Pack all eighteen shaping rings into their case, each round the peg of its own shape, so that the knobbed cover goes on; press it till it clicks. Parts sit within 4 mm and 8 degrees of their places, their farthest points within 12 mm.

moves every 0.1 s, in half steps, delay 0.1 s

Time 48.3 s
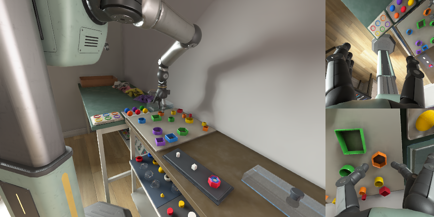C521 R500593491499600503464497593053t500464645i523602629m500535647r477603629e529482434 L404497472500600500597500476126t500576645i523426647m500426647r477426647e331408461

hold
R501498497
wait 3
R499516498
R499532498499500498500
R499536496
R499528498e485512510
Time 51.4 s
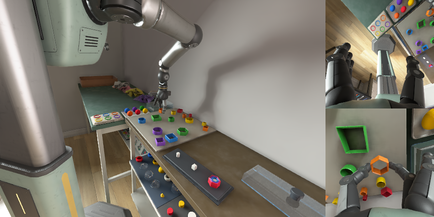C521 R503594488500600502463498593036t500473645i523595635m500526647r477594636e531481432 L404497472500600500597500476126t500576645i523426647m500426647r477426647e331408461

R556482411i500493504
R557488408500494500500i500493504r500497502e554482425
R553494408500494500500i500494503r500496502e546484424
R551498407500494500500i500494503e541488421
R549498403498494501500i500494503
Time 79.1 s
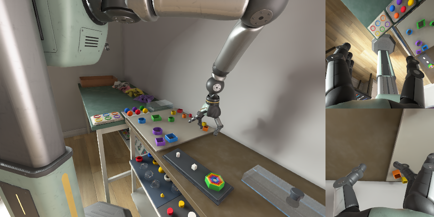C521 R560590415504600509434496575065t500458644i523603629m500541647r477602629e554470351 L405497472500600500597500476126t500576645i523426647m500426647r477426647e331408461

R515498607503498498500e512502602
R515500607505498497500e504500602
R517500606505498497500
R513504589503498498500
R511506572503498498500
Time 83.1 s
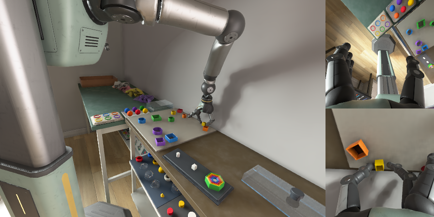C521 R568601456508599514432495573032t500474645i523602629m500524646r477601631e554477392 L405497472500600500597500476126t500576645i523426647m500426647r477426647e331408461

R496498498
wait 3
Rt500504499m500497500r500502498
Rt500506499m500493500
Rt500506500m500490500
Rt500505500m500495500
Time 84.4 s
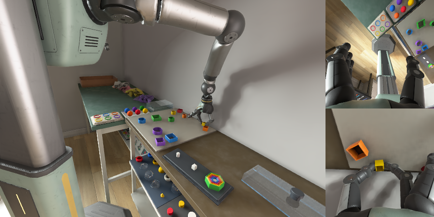C521 R568601456508599514432495573017t500481645i523602629m500516647r477600632e554477392 L405497472500600500597500476126t500576645i523426647m500426647r477426647e331408461

Ri500494505m500488495r500493505
R499486498t500508497i500494505m500488495r500493505
R499468498i500494505m500488496r500493505
R494456487i500493505r500493504
R485452467r500493504
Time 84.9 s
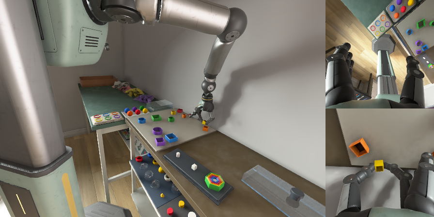C521 R568597456508599514432495573016t500481644i523594637m500514646r477591639e554476391 L405497472500600500597500476126t500576645i523426647m500426647r477426647e331408461

R477458439500502500500
R469470415i500496502r500494503
R462482401500502500500i500495503r500494503
R459490397
R460496395500502500500i500495503r500496502
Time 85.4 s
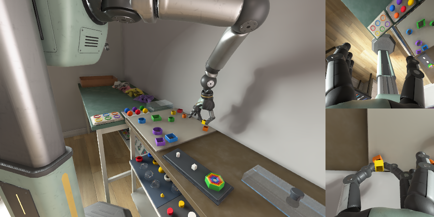C521 R561589439508599514433495574016t500481644i523587641m500514646r477582643e557472370 L405497471500600500597500476126t500576645i523426647m500426647r477426647e331408461

R461498396
R460498395500502500500
R460498395e472494406 Le503498501
R460498395e464496404
R460498397500502500500e460490409
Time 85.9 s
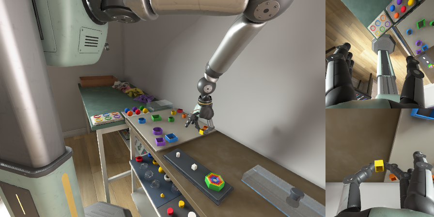C521 R550589408509599514434495575016t500481644i523582644m500514646r477578645e552469343 L405497472500600500597500476126t500576645i523426647m500426647r477426647e331408461

R460500395e455484412
R460500397e453478416
R460500395498502501500e447478418
R460500395e441474424
R461500404e439470432
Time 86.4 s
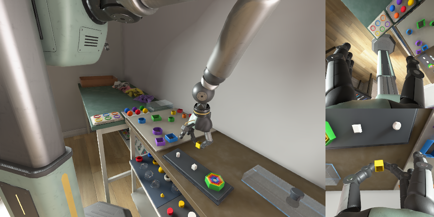C521 R539589380509599514436495576016t500481644i523582644m500514646r477578645e539464319 L405497472500600500597500476126t500576645i523426647m500426647r477426647e331408461

R466500415500502500500e446476447
R477502439
R486508464
R492510481
R496506491
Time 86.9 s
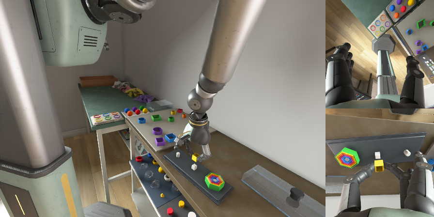C521 R533590364509599514436495577016t500481644i523582644m500514646r477578645e527459306 L405497472500600500597500476126t500576645i523426647m500426647r477426647e331408461

R497502495500502500500
hold
hold
hold
hold
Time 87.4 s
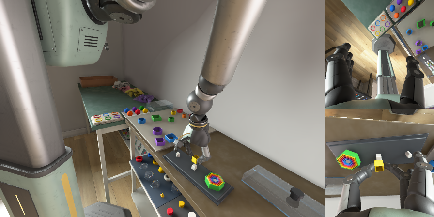C521 R532591363509599514437495577016t500481644i523582644m500514646r477578645e526459306 L405497472500600500597500476126t500576645i523426647m500426647r477426647e331408461

hold
hold
R496508498
R494516499
R494516499
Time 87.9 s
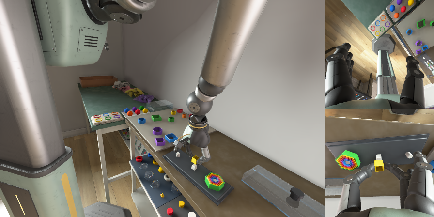C521 R532592363509599513437495578016t500481644i523582644m500514646r477578645e527460306 L405497472500600500597500476126t500576645i523426647m500426647r477426647e331408461

R497514499
R499518498
R501520497501500497500
R508516497499498496500e553484556
R500518500500498500500e596468614
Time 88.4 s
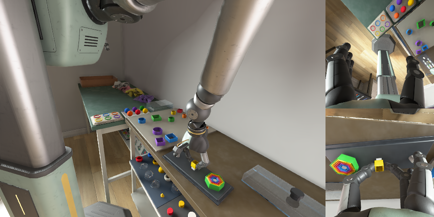C521 R533597363510599514437496577016t500481644i523582644m500515646r477578645e529464308 L405497472500600500597500476126t500576645i523426647m500426647r477426647e331408461

R491520501e580480605
R491512501501502502500e537494553
R496500501e512496518
Re510498515
hold
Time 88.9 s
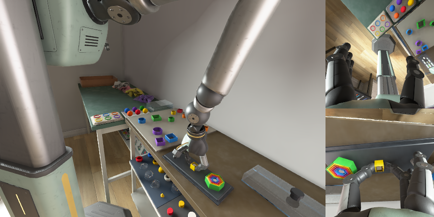C521 R532600363509599513437495577015t500482644i523582644m500515646r477578645e544459326 L405497472500600500597500476126t500576645i523426647m500426647r477426647e331408461

R496502501
hold
hold
R496500501t500506498m500490496
Rt500502500m500496499e507498510
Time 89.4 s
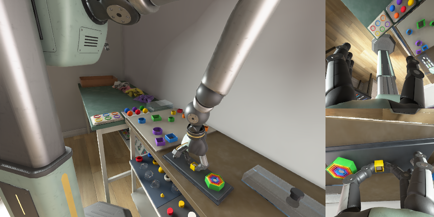C521 R532600363510599513437496577015t500481644i523582644m500514646r477578645e544459327 L405497472500600500597500476126t500576645i523426647m500426647r477426647e331408461

Rt500499500m500501500
hold
Rm500501500
R497496499t500499500m500501500
R497482499t500497500m500503500e497486499
R498466504500498500500t500493500i500506497m500508500r500507497e496466498
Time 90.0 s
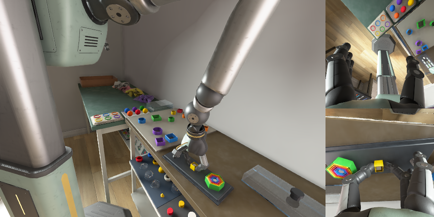C521 R532600363509599513437496577019t500480644i523582644m500516646r477578645e545458328 L405497472500600500597500476126t500576645i523426647m500426647r477426647e331408461

R504458521499494503500t500489500i500511493m500511500r500514492e496462501
R517458544499490503500t500492500i500511493r500514492
R529468570497488502500t500497500i500512490r500513492
R538478588497488502500i500512490r500512491
R542486597497488502500i500509492
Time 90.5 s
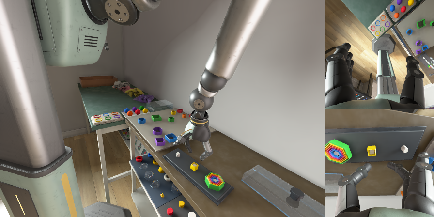C521 R536591372507599513432495573039t500470644i523592638m500527646r477594637e544452329 L404497472500600500597500476126t500576645i523426647m500426647r477426647e331408461

R540492598497488502500
R538496599497488502500i500506495r500504496
R538498599497488502500i500506495
R539498596498490501500r500504496
R539496596498488501500i500503497r500502498
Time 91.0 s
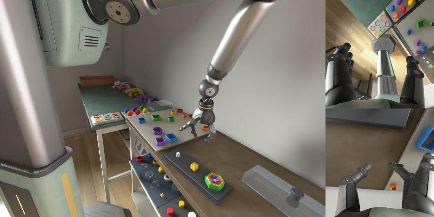C521 R547589399503599510424495565039t500471644i523600632m500527646r477599633e551461342 L405497472500600500597500476126t500576645i523426647m500426647r477426647e331408461

R540498598497488502500
R538498599497488502500
R537500597497488502500i500503497r500502498
R538502595496488501500r500505495
R532506582496488501500e502532584
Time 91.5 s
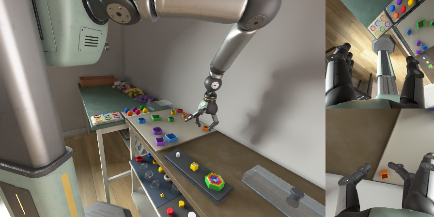C521 R558589423500600508418495557039t500471644i523600632m500527646r477597634e556472361 L405497472500600500597500476126t500576645i523426647m500426647r477426647e331408461

R526508566498488501500
R518510543498488501500
R507516522497488499500
R501510509
R498504501500498500500
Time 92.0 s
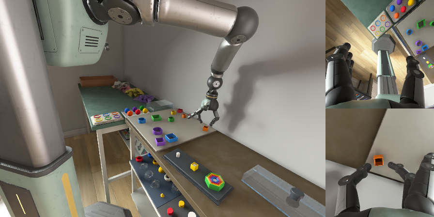C521 R566592441497600504411495546039t500471644i523600631m500527646r477598633e556479377 L405497472500600500597500476126t500576645i523426647m500426647r477426647e331408460

R499500498500500500500
R499498498
hold
hold
R499514498
R501530497499502498500
